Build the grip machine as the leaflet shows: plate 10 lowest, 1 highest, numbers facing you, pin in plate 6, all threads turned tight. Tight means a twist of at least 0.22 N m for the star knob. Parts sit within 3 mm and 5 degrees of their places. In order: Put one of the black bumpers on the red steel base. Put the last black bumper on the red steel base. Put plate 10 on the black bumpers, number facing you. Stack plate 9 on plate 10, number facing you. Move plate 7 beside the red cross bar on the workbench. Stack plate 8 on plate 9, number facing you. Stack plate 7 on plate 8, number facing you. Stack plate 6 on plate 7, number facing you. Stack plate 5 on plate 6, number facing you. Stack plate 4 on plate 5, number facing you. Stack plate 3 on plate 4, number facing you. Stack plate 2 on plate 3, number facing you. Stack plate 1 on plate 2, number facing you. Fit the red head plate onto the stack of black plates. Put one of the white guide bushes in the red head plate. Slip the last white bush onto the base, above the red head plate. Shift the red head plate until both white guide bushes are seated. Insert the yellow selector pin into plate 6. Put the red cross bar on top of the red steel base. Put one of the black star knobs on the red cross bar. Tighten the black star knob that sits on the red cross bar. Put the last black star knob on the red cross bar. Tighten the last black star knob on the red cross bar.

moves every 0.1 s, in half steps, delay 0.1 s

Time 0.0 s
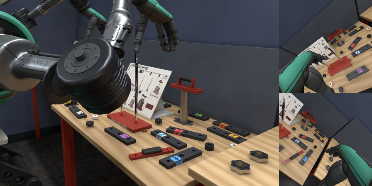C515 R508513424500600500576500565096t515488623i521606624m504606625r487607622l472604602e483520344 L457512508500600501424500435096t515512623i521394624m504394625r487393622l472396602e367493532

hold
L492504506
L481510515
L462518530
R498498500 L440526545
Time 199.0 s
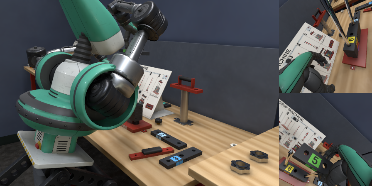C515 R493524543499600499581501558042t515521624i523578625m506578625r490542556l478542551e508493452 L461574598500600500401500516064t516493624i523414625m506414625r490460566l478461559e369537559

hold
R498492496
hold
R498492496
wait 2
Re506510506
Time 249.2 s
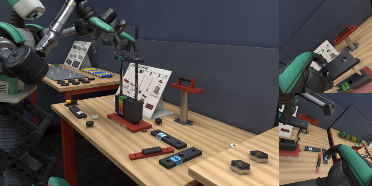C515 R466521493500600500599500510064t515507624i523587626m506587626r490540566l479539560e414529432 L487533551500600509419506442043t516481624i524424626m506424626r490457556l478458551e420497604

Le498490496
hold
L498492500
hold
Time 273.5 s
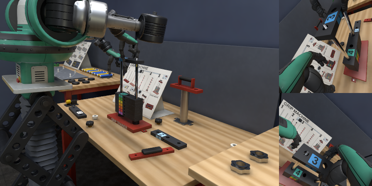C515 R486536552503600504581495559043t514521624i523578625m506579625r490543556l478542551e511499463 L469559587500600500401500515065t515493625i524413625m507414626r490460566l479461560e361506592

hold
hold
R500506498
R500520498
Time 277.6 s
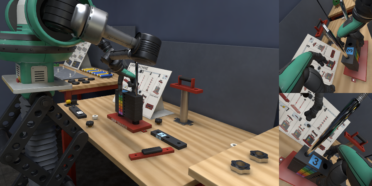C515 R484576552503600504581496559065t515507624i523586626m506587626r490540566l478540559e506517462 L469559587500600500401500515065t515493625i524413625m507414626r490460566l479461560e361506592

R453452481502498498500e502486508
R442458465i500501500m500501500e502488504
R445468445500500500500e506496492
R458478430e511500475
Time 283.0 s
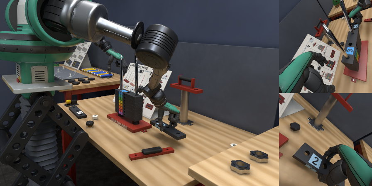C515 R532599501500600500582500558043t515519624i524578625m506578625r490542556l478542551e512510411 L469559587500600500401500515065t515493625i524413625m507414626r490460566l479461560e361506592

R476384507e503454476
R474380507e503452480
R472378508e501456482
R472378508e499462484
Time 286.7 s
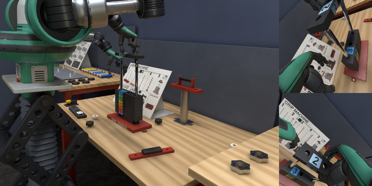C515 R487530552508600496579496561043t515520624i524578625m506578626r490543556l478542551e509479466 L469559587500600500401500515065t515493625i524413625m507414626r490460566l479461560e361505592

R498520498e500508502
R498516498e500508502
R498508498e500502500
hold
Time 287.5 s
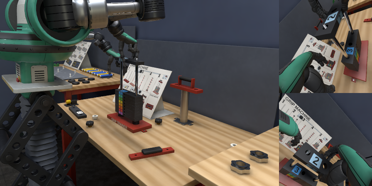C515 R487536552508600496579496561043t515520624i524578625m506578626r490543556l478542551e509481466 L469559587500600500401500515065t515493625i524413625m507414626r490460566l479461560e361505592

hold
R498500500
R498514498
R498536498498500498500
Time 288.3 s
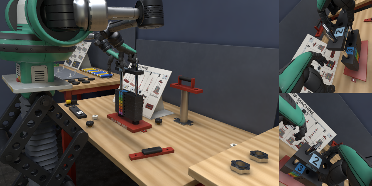C515 R487553552509599495580496560043t515520624i524578625m506578626r490543556l478542551e509489468 L469559587500600500401500515065t515493625i524413625m507414626r490460566l479461560e361506592

R496586500e491542515
R498580498e489540515
R496566498e491532511
R496546498500500498500e492526506
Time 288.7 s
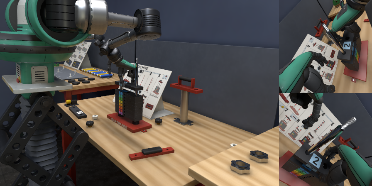C515 R487571552510599495580495560043t514520624i524578625m506578626r490543556l478542551e507498471 L469559587500600500401500515065t515493625i524413625m507414626r490460566l479461560e361506592

R498526498e492516508
R498516498t501518496i499490499m500491498e496506504
Rt499500500i500499500m500499500
R498504498t500499500i500501500m500501500
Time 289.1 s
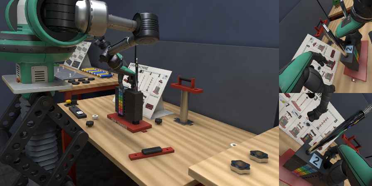C515 R486576552511599495580494560044t514519624i523579626m506579626r490543556l478542551e506500472 L469559587500600500401500515065t515493625i524413625m507414626r490460566l479461560e361506592

Rt500499500i500501500m500501500
Rt501499500i500502500m500502500
Rt501498500i500502500m500502500
Rt501489500i500508500m500508500r500498503l500499503
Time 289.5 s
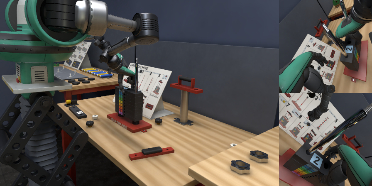C515 R486576552511599495580495560049t514517624i524581626m506581626r490543556l478542551e506500472 L469559587500600500401500515065t515493625i524413625m507414626r490460566l479461560e361506592

Rt501488500i500509500m500508500r500497504
Rt500492500i500505500m500504499r500498506l501498506
Rt500498500i500499500m500499499r500500504
R500498500r500500502l500500503
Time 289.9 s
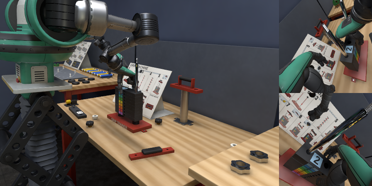C515 R486576552511599495580495560066t515507624i524588626m506587625r490540562l479539557e506500472 L469559587500600500401500515065t515493625i524413625m507414626r490460566l479461560e361506592

R498492502r500500502l500500502 Li499499500m500499500
R496480504r500500502
R486466503502500500500r500500502
R474454497502502500500r500500502l501500501
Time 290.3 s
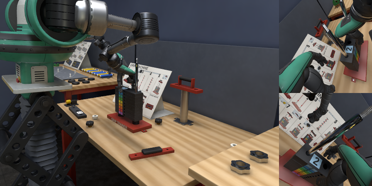C515 R485573552511599495580494560065t515507624i524587626m506586625r490540565l478539558e506499472 L469559587500600500401500515066t515493625i523413625m507413625r490460566l479461560e361506592

R459450488
R446454473e498478506
R444452461e500478502
R451444451e506474494
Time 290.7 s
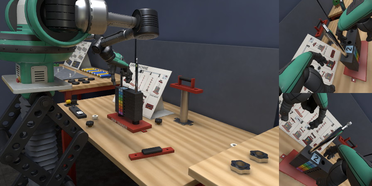C515 R475563547511599496580494560065t515507624i524587626m506586625r490540566l479539559e506495473 L469559587500600500401500515066t515493625i523412625m507413625r490460566l479461560e361506592

R469430444500500502500e515464479
R488416435
R510406431
R530404428500500502500
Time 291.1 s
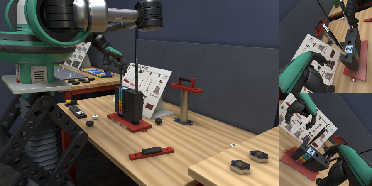C515 R471546535510599497580494560065t515507624i524587626m506586625r490540566l479539559e510487465 L469559587500600500401500515066t515493625i523412625m507413625r490460566l479461560e361506592

R548414425500502504500
R566428424500502504500e533468380
R582452425498502504500e527478364
R594480429498500506500
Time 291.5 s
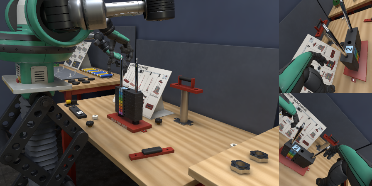C515 R483531519508600498580495559065t515507624i524587626m506586625r490540566l479539559e517481441 L469559587500600500401500515066t515493625i523412625m507413625r490460566l479461560e361506592

R603510434500500506500
R605536440
R601554448500502502500
R598568457500502502500
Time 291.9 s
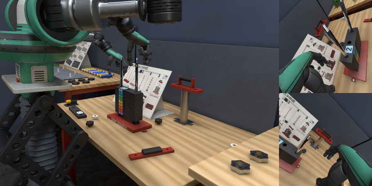C515 R504537507504600498581498559065t515507624i524587626m506586625r490540566l479539559e515487413 L469559587500600500401500515066t515493625i523412625m507413625r490460566l479461560e361505592

R592576463502502502500
R588584467502500502500e477524445
R583588471502500502500e484516463
R577588476502500502500e489518479
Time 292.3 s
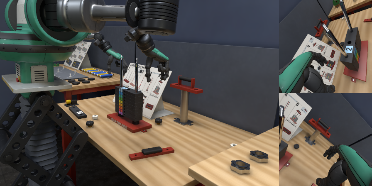C515 R523554500501600500581499559065t515507624i524587626m506586625r490540566l479539559e510492401 L469559587500600500401500515066t515493625i523412625m507413625r490460566l479461560e361505592

R563576485500500502500
R548552491
R526534497502502502500
R510512499502502500500
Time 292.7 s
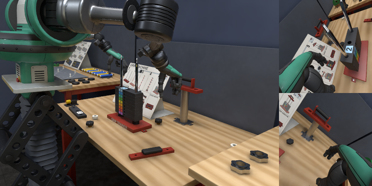C515 R533566497500600500581500559065t515507624i524587626m506586625r490540566l479539559e510495400 L469559587500600500401500515066t515493625i523412625m507413625r490460566l479461560e361505592

L498500500500502500500
L494504500500508500500
L484512499500518500500
L472522500500532500500
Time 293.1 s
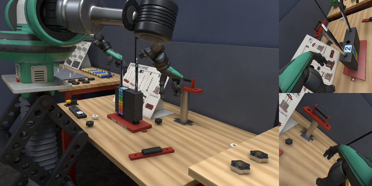C515 R533566497500600500581500558065t515507624i524587626m506586625r490540566l479539559e510495400 L468560587500600500402500522066t515493625i523412625m507413625r490460566l479461560e361505592

L462530498500548500500
L454536499500560500500
R500500500 L448542497500568500500
L444546497500572500500
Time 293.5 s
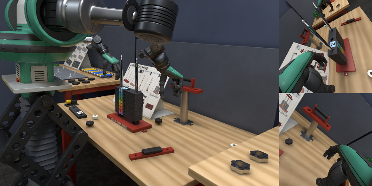C515 R533566498500600500581500558065t515507624i524587626m506586625r490540566l479539559e510496400 L458568587500600500419500558066t515493625i523412625m507413625r490460566l479461560e359506591

L442548497500574502500
L442548497500574502500
L442548497500576502500
L440548495498576502500
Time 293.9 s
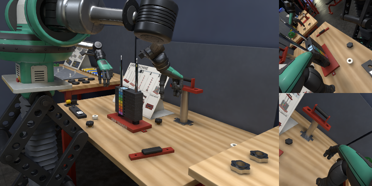C515 R533567498500600500581500558065t515507624i524587626m506586625r490540566l479539559e510496400 L446578586501600500460500592066t515493625i523412625m507413625r490460566l479461560e361511591

L440548495500576502500
L440548495500576502500
L440546497500578502500e520512501
L440548497500576502500
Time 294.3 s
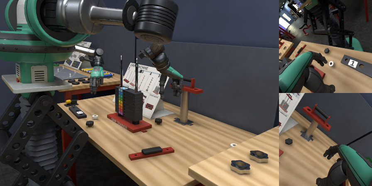C515 R533567498500600500581500558065t515507624i524587626m506586625r490540566l479539559e510496400 L434588586500600499514501599066t515493625i523412625m507413625r490460566l479461560e365514590

L442548497502576502500
L440548495502576502500
L442546497500576502500
L444544497500572502500
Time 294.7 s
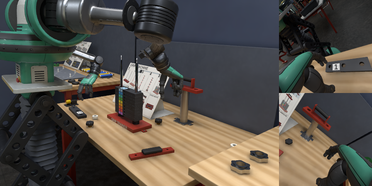C515 R533567498500600500581500558065t515507624i524587626m506586625r490540566l479539559e510496400 L422598585500600499563500578066t515493625i523412625m507413625r490460566l479461560e366517590

L454536499502560500500
L466526500502544500500
L480514499500526502500
hold
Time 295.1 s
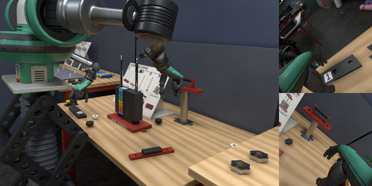C515 R533567497500600500581500558065t515507624i524587626m506586625r490540566l479539559e510496400 L414604585500600499585500552066t515493625i523412625m507413625r490460566l479461560e365518589

L500500500502502500500
hold
hold
L496512500
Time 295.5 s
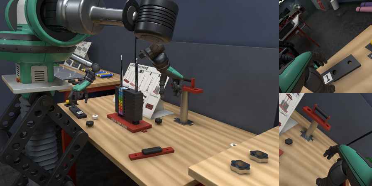C515 R533567497500600500581500558065t515507624i524587626m506586625r490540566l479539559e510496400 L414604585500600500586500552066t515493625i523412625m507413625r490460566l479461560e365518589

L490524499t500498500i500503500m500503500
L486540497500502500500t500496500i500505500m500505500
L486548499t500496500i500505500m500505500
L490546501t500496500i501505500m500505500
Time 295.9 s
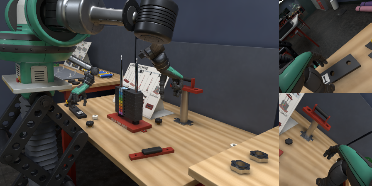C515 R533567497500600500581500558065t515507624i524587626m506586625r490540566l479539559e510496400 L412611585500600500586500551058t515490625i523417625m507417626r490460566l479461560e366520588

L494538502t500496500i501505500m500505500
L498528500t500496500i500505500m500505500
L498518502t500496500i500505500m500502500
L500508502t500496500i500499500m499500500
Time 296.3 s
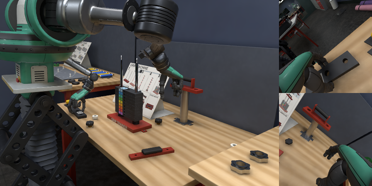C515 R533567497500600500581500558065t515507624i524587626m506586625r490540566l479539559e510496400 L411618585500600500586500551049t515485625i524422625m507421626r490460566l479461560e367523587

Lt500496500i500499500
Lt500496500
Lt499500500m500501500
Lt500488498i499507499m500508498r500500498l500500499
Lt502475494i499514498m500514496r500500497l500500497
Lt503466489i498519497m500519494r500500497l501500497
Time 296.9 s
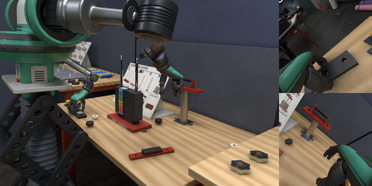C515 R533567497500600500581500558065t515507624i524587626m506586625r490540566l479539559e510496400 L411618585500600500586500551044t515481624i524422625m506422625r490460565l479461559e367523587

Lr500500497
Lt503466489i498519497m499519495r500500497l501499497
Lr500500497
Lt504467489r500500497l500500498
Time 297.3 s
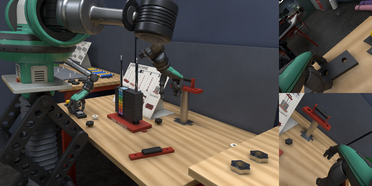C515 R533567498500600500581500558065t515507624i524587626m506586625r490540566l479539559e510496400 L411618585500600500586500551043t515480624i524422625m506422625r490460561l479460555e368523587

Lt504466489r500500497l500500498
L500498500
L500492500
L500482500r499499498l500499498
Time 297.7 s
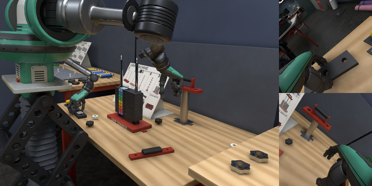C515 R533567498500600500581500558065t515507624i524587626m506586625r490540566l479539559e510496400 L411618585500600500586500551043t515480624i524422626m506422625r491460558l479460553e367523587

L502466500e490478509
L502448500500496500500
L506422498500488500500i499519496r500498499l500499499
L512408495500480500500
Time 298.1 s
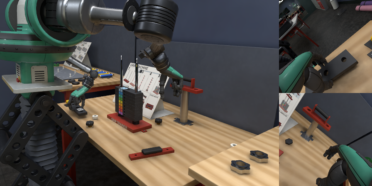C515 R533567498500600500581500558065t515507624i524587626m506586625r490540566l479539559e510496400 L411609585500600500584500554043t516480624i524422626m506423626r490459556l478459551e365518589

L520396493500470500500
L526390491500462500500
L534382490500452500500
L537380486498444500500
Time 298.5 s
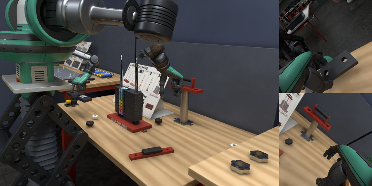C515 R533567498500600500581500558065t515507624i524587626m506586625r490540566l479539559e510496400 L416587583500600501567499574043t516480624i524422626m506423626r490458556l478458551e359510590

L543382484498440500500
L545384482500438500500
L549388479500436500500
L553392477500434498500
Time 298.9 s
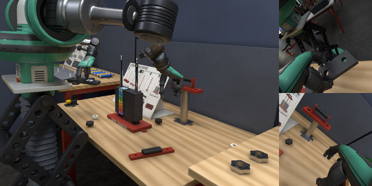C515 R533567498500600500581500558065t515507624i524587626m506586625r490540566l479539559e510496400 L425564580500600501529499596043t516480624i524422626m506423626r490458556l478458551e356503591

L553400475498434498500
L553404473498434498500
L553410473500434498500
L553416473500434498500
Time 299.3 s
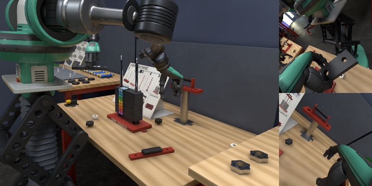C515 R533567498500600500581500558065t515507624i524587626m506586625r490540566l479539559e510496400 L436545574500600501482499598043t516480624i524422626m506423626r490458556l478458551e353499590

L553424471500434498500
L553428471500434500500
L551434471500434498500
L551438471500434498500e504484504
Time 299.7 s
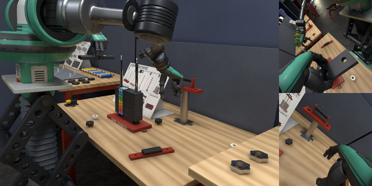C515 R533567498500600500581500558065t515507624i524587626m506586625r490540566l479539559e510496400 L446531568499600501439499579043t516480624i524422626m506423626r490458556l478458551e352496590

L549446471500436498500
L549450473500436498500
L549458475500434498500
L549464477500434498500
